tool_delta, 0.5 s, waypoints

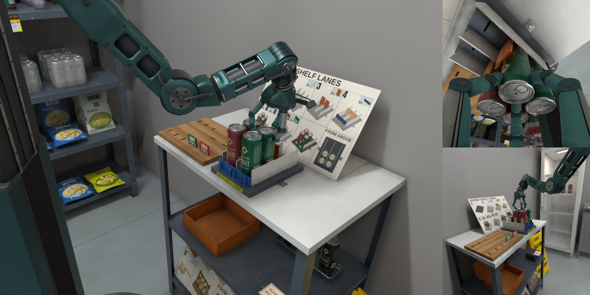R 142 447 911, -22 97 3, -60 -11 -79, 48, tips 0 -32 152, 28 16 152, -29 17 152. Base. Camera 600, 1 48 88, 100 -2 0

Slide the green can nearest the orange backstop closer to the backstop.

R501498497499500496485t500519493i476486488m526486488 B500500500
